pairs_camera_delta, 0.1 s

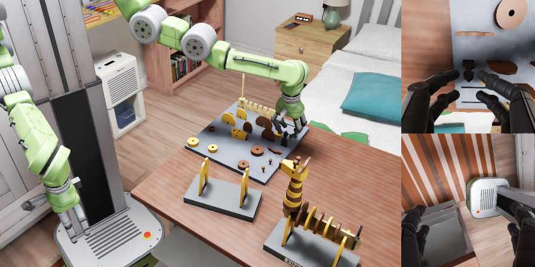R -365 224 970, -12 66 74, -62 -64 46, 126, tips 18 -74 147, 18 74 147, -18 74 147, -18 -74 147. L 313 -13 1258, 12 69 72, -81 -36 47, 27, tips 18 21 147, 18 -21 147, -18 -21 147, -18 21 147. Base. Camera 855, -3 -79 -62

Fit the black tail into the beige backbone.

R: position x=+0 y=+0 z=+0 thumb thumb_x=+0 thumb_y=+0 thumb_z=+0 index index_x=+0 index_y=+0 index_z=+0 middle middle_x=+0 middle_y=+0 middle_z=+0 ring ring_x=+0 ring_y=+0 ring_z=+1 | L: position x=+0 y=+10 z=+8 rotation rx=-0.1 ry=+0.2 rz=-0.2 grip=-12 thumb thumb_x=+0 thumb_y=-6 thumb_z=+0 index index_x=+0 index_y=+6 index_z=+0 middle middle_x=+0 middle_y=+5 middle_z=+0 ring ring_x=+0 ring_y=-5 ring_z=+0 | base forward=+0 left=+0 turn_left=+0.0
